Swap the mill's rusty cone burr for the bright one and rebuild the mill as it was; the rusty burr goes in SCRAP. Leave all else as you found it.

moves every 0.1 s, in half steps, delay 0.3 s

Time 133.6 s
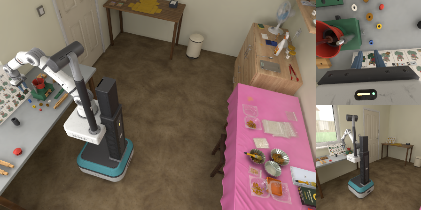C550 R242822543504600499473500404031e315718519

R552432566493500473500
R559464576492500469500
R560498578492500469500
R542548556493500478500
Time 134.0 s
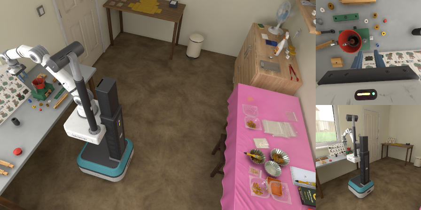C550 R250803553518598495473500404031e321714522

R520588527497500490500
R508610507
R503608500
R500590500500500500500
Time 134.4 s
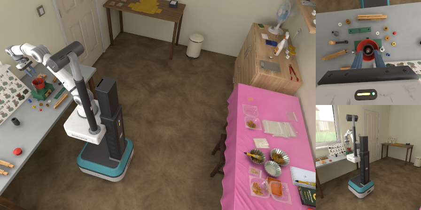C550 R260806566535593490473500404031e318720531

R500570500
R500546500
R502528499
R500512500
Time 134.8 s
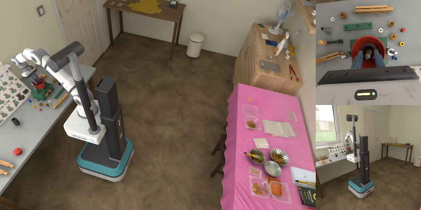C550 R261827567536593490473500404031e313728534

R500504500
hold
R500498500500500500469
hold
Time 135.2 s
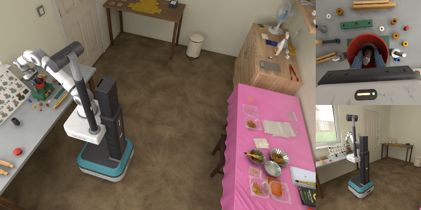C550 R261832567536593490473500404031e311731535

R500500500
hold
hold
hold
hold
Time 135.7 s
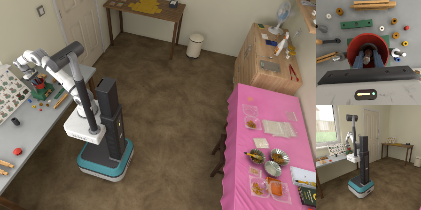C550 R261832567536593490473500404022e311731535

hold
R502478499
R502452499
R500426500
R500410500
R500404500
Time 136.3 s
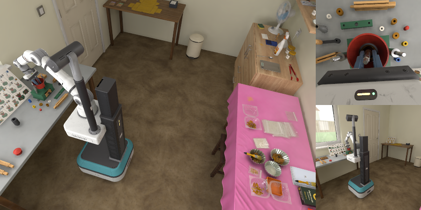C550 R261831567536593490473500404021e311730535

R500404500
R500406500
R498408497
R486420471
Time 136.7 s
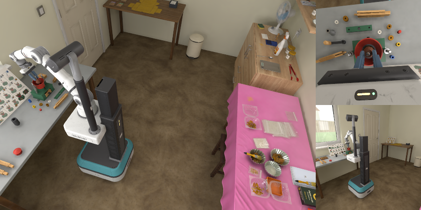C550 R261814567536593490473500404021e316723533

R469440441
R455472416
R451504407
R451534407
